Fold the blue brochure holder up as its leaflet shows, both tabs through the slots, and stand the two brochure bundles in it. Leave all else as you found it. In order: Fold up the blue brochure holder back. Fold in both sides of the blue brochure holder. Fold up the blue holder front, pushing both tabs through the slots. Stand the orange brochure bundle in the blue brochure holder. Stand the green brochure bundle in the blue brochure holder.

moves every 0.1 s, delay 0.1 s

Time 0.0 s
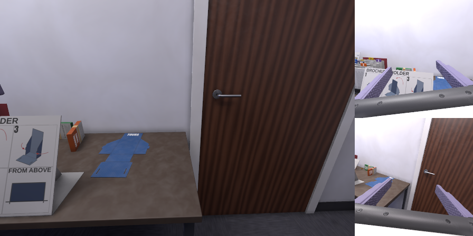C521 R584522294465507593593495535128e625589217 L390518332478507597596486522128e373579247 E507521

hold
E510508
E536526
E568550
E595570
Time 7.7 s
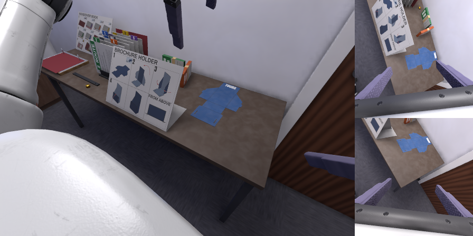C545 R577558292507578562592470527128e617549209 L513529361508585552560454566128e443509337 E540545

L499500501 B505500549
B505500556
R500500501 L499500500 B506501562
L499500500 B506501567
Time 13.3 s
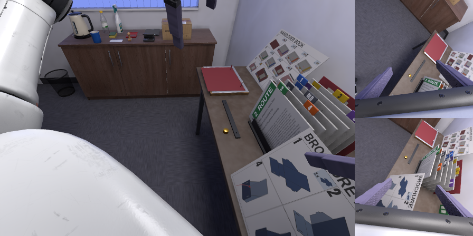C545 R577558292507578562592470527128e618549209 L513529361508585552560454566128e443509337 E540545

B500500440
B500500436
B500500431
R501500499 L501500499 B500500428
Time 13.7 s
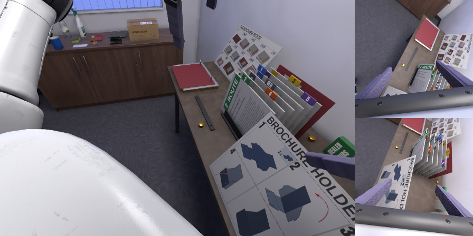C545 R577558292507578562592470527128e618549208 L514530361508585552560454566128e443509337 E540545

L501500499500501500500 B500500425
B500500422
B500500419
B500500418
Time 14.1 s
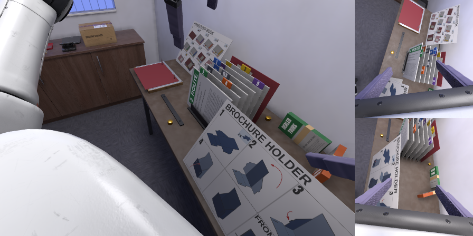C545 R577558291507578562592470527128e618549208 L514530361508585552560454565128e443509337 E540545

B500500417
B500500416
B500500415
B500500415
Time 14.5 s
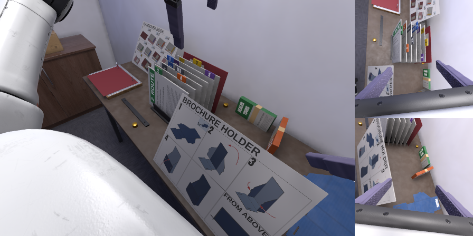C545 R577558291507578562592470527128e618549208 L514530361508585552560454565128e443509337 E540545

B500500416
B500500417
B500500418
B500500420
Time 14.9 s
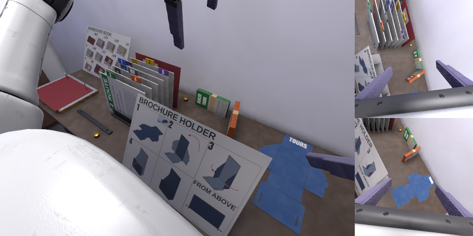C545 R577558291507578562592470527128e618549208 L514530361508585552560454565128e443509337 E540545

B500500423
B500500427
B500500430
B500500433
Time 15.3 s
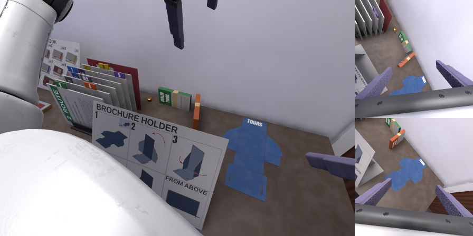C545 R577558291507578562592470527128e618549208 L514530361508585552560454565128e443509337 E540545

B500500438
B500500443
R499500501 L499500500 B500500447
B500500452
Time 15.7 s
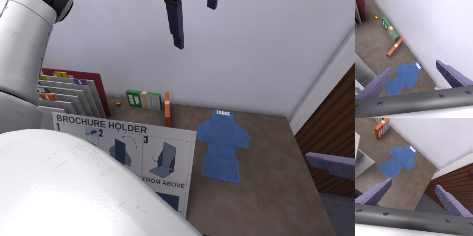C545 R577558291507578562592470527128e618549208 L514530361508585552560454565128e443509337 E540545

B500500458
B500500464
B500500469
L499500501 B500500475
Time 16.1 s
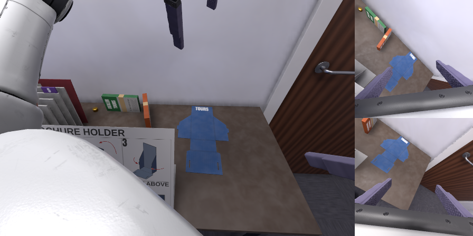C545 R577558292507578562592470527128e618549209 L514530361508585552560454565128e443509337 E540545

B500500482
R499500501 L498500500500499500500 B500500489
B500500495
L500500500
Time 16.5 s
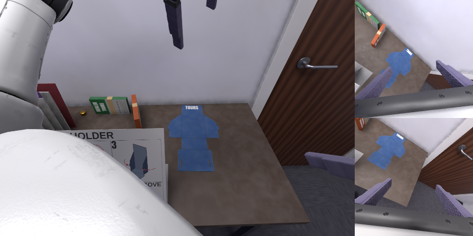C545 R577558292507578562592470527128e617549209 L513530361508585552560454566128e443509337 E540545

hold
hold
R498503502500499500460 L503506503502503498500e491501499
R495508505500499501460 L506515508505506495500e480506499
R490515510501498502460 L510528516509511491500e468522501
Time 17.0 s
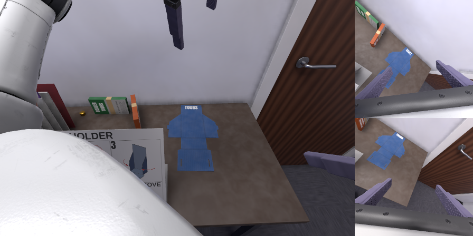C545 R577558292507578562591470527128e617549209 L514531362509584553561453564128e442509337 E540545

R485522515502496503500 L515541521512516488500
R481527518502495504500 L518548523514519487500
R480529519502494505460 L518549523515520487500
R479531520502494505460 L517550522515520489500
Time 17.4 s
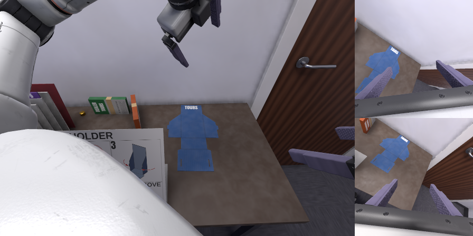C545 R571567298501577564591473531088e615556210 L520547370534571562563434542128e426522336 E540545

R478532521502494505460 L515552521514520491500
R477534522502493505460 L513553520513518494500
R476536522502493506472 L511554521512516497500
R475538523503493507500 L510555521511515502500
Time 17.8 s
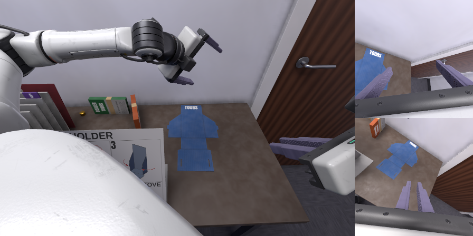C545 R561581307489575565590479539007e611566212 L527569379560552561560421509128e412536331 E540545

R474539524503492507500 L507556522509513506500
R472541525503491507500 L505557524506510511500e518509510
R470542526503491507500 L502558526503507516500e526503514
R470543526503491508500 L499555525499504521500e534496517
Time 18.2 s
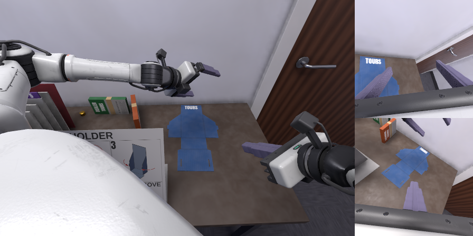C545 R550599318473571565586487550000e605577214 L530593389567550555566426486128e415541332 E540545

R471542526503491508500 L495552524496502525500
R473539523502492507500 L491544520492500528500
R476534521502493507500 L488536515489499529500
R479530518502493506500 L487528510487498528500
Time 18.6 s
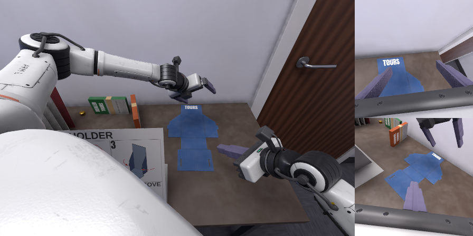C545 R537617329457565563580494560000e595585218 L528615399547573549587453486128e432539339 E540545

R482527516502494505500 L487523506485497526500
R485522513502495505500 L489516503485497522500
R488517510502497504500 L491510501487497518500
R492511507501498502500 L493506500491498513500
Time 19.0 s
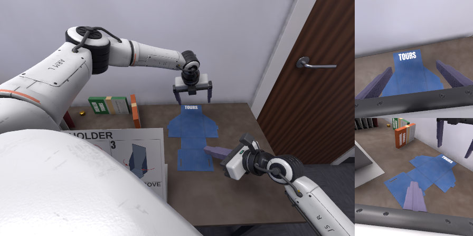C545 R529629336446559560574499568000e587589224 L523625402514594532599487495128e454538342 E540545

R495507504500498501500 L496503499494499508500
hold
L499500500
R500500500
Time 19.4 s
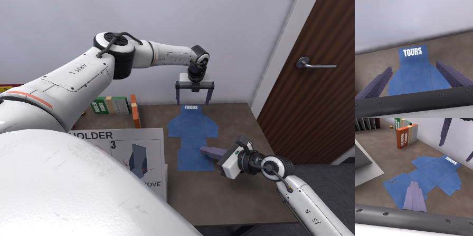C545 R526632338443558559572500570000e584590226 L521627402500598522600500498128e466540341 E540545

hold
L500501501
R498502502 L500505502
R496505505 L500510503
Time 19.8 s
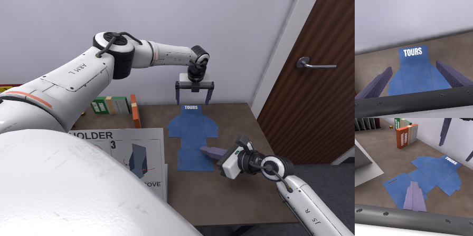C545 R526632338443558559572500569000e584590226 L521627402501597522600500498128e465540341 E540545

R492511509 L500519506
R490516511500501500500 L500527508
R490517511 L501529507
R493516509 L500525507
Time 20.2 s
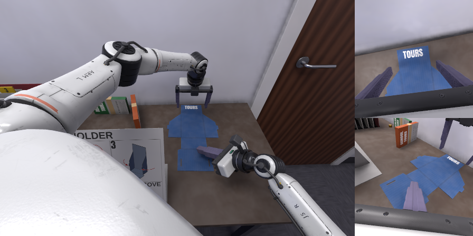C545 R523637342443558559572500569000e580590229 L521635404501598522600500498128e470546340 E540545

R495513507 L500518506501500500500
R496510504 L500513504
R497506502 L500508502
R499505501500500500500 L500505501
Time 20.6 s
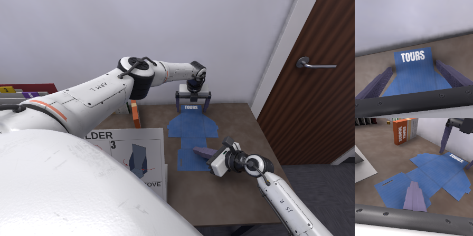C545 R520642345443557559572500569000e575591232 L521643407501597522600500498128e476553337 E540545

L500503501
hold
hold
L500503501500500500469
hold
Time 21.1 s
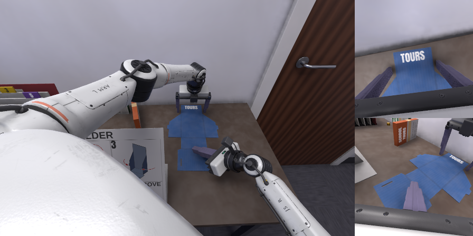C545 R520642346443556560572500569000e574591233 L522644407501597523600500498128e477553336 E540545

hold
hold
hold
hold
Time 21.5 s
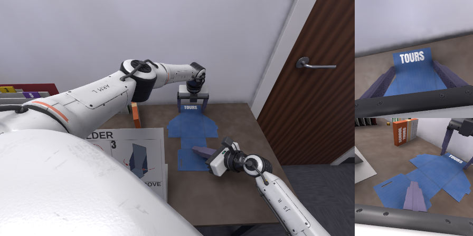C545 R520642346443556560572500569000e574591233 L521644407501597523600500497110e477553337 E540545

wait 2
L501499500502499500500
L501494500505499500500
L500484501509499501500
L499475500513499500500
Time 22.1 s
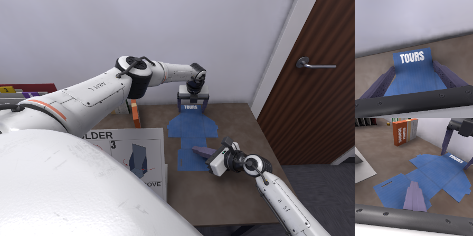C545 R520642346443556560572500569000e574591233 L521643407501596527600500497111e473551338 E540545

L498470497518499500500
L498468492520499501500
L499469487520500501500
L500470484520500501500e485487501
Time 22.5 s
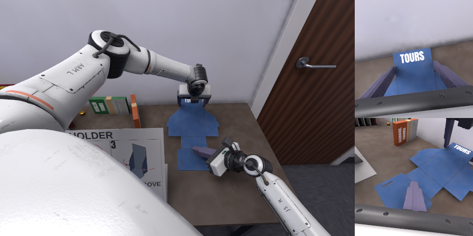C545 R520642345443556560572500569000e574591233 L521631406501586552600500498110e461538342 E540545

L500471481520500501500
L501473479521500501500
L501475476521500501500
L501477474521500500500
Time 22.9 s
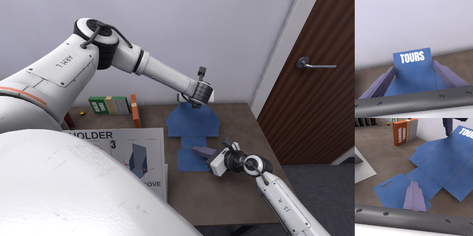C545 R520642345443556560572500569000e574591233 L521617399501564577600500498110e457534342 E540545

L501481475519500500500
L500485478517499500500
L500491483512499500500
L500495489508499500517
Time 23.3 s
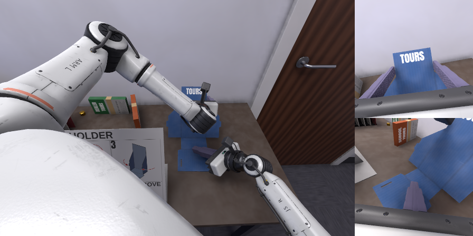C545 R520642346443556560572500569000e574591233 L521608389502539592600501498110e462536342 E540545

L500499495
hold
hold
hold
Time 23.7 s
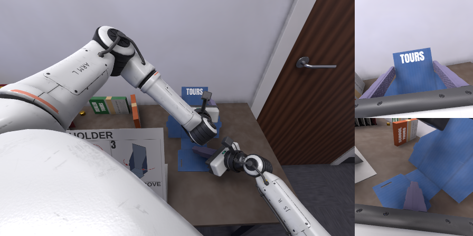C545 R520642346443556560572500569000e574591233 L521606386502532595600501498110e465538341 E540545

hold
hold
L500501502498500500500
L500503504494500500500
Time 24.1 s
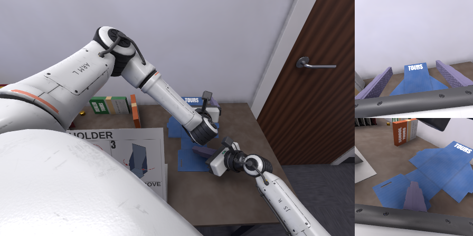C545 R520642346443556560572500569000e574591233 L521606385501532595600501499127e465538341 E540545

L499505508489500500500e490488501
L499507511484500500500e486486501
R501506499e498500500 L500510514481500500500
R501508499 L500512514479500500500
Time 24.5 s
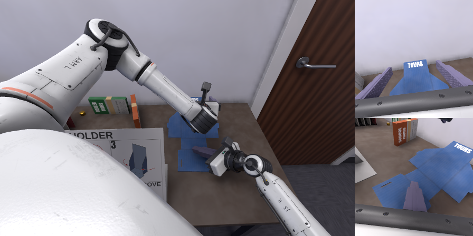C545 R520641346443556560572500569000e574591233 L521608389501546589600501499127e461533342 E540545

L500514516479500500500
L500518518479500500500
L500524524482500499500
L500530529487500499500
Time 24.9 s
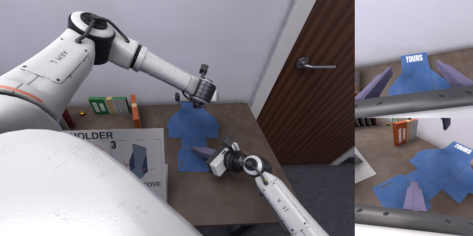C545 R520642346443556560572500569000e573591233 L521615395500571570600501499127e455531342 E540545

L500536530493500500500
L500539527
L500537520
L500533514
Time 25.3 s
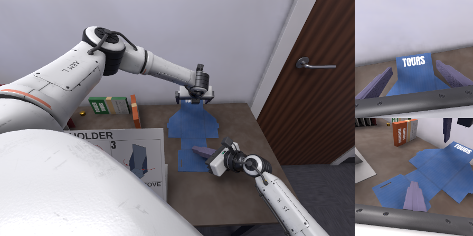C545 R520642346443556560572500569000e573591233 L521629408500580560600500500127e460539342 E540545

L500524509
L500516505
L500508502
hold
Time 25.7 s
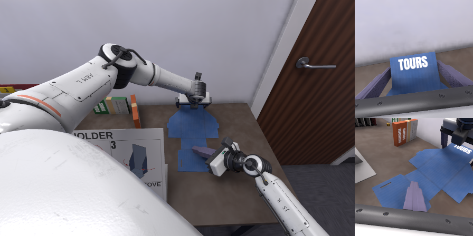C545 R520642346443556560572500569000e573591233 L521640412500580561600500499127e465547341 E540545

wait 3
L500501501
hold
L500501501
hold
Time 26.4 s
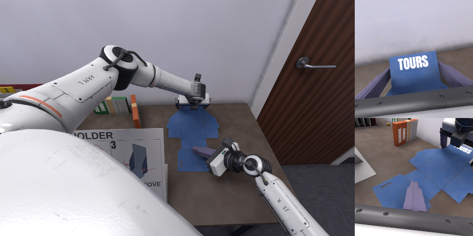C545 R520642346443556560572500569000e573591233 L521641412500579561600500499127e465547341 E540545

hold
L501499499499501500500
L501496497
L501495497
L501497497499500500500
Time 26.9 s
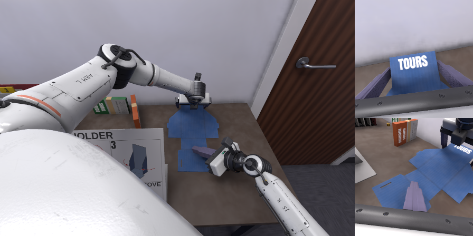C545 R520642346443556560572500569000e573591233 L521639412501580560600500498127e464546341 E540545

hold
hold
L500500500
L501500500500500500482
hold
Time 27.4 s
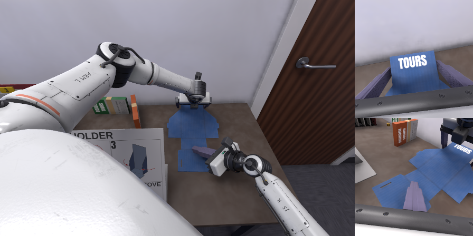C545 R520642346443556560572500569000e573591233 L521638411501580560600500498127e464546341 E540545

hold
hold
hold
hold
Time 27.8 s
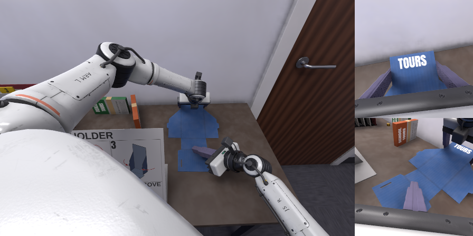C545 R520642346443556560572500569000e573591233 L521638411501580560600500499111e464546341 E540545

L500498500
L500493498
L500484495
L500475491e490481503
L500470485e487477503
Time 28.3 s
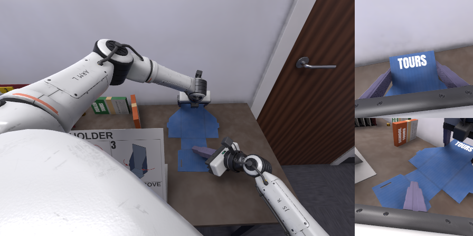C545 R520642346443556560572500569000e573591233 L521635410500580560600500499111e462543341 E540545

L500468481e484479502
L500470477e484481501
L500473474e485482500
L499476471e485482499
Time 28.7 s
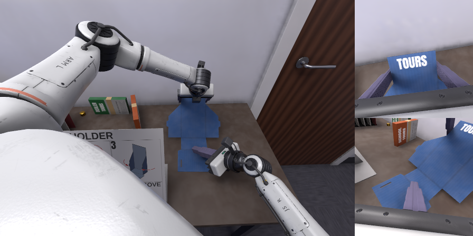C545 R520643346443556560572500569000e573591233 L521621402500580560600501499111e456534342 E540545

L499478469
L500481467
L500484466
L500487464
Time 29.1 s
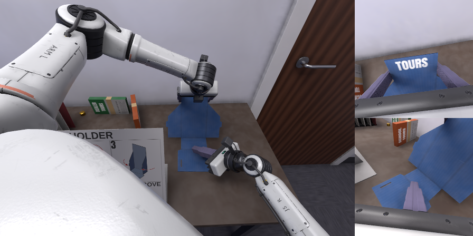C545 R520642346443556560572500569000e573591233 L521610388500580560600500499111e452527342 E540545

L500491463
L500495464
L500499468
L500501475e503497500
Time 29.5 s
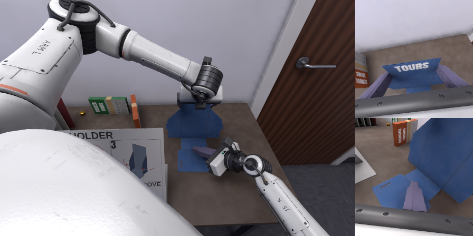C545 R520642346443556560572500569000e573591233 L521605372501580561600500499111e451525342 E540545

L500502483e503497500
L500502490499500500516e502498500
Le500499500
hold
